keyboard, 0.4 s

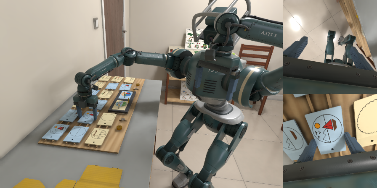R -268 532 818, 0 100 -1, 98 0 -18, 73. L 244 252 566, 0 100 0, -59 0 81, 110. Base. Camera 560, 1 43 90, 100 -2 0

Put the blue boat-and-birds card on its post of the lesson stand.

R> d17 r45 w26 q1 x10
